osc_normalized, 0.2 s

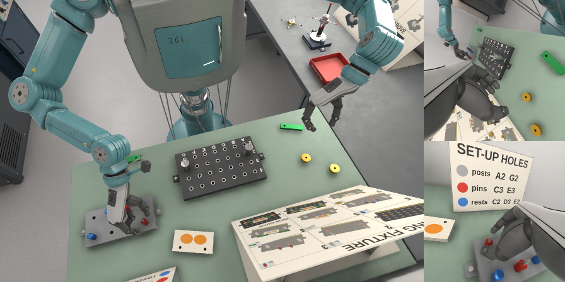R 572 -261 56, 27 32 -91, 77 -64 0, 20, tips 16 22 125, 16 71 126, 6 44 74. L 470 297 161, 42 6 -91, 15 98 13, 38, tips 15 -20 125, 23 -74 125, 6 -73 125. Base. Camera 759 -77 719, -50 9 -86, 25 97 -4

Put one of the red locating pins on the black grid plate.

[0.000, 0.003, -0.067, 0.000, 0.000, 0.000, 0.58, 0.000, 0.000, 0.000, 0.000, 0.000, 0.000, 0.000, 0.000, 0.000, 0.000, 0.000, 0.000, 0.000, 0.000, 0.000, 0.20, 0.000, 0.000, 0.000, 0.000, 0.000, 0.000, 0.000, 0.000, 0.000, 0.000, 0.000, 0.000]
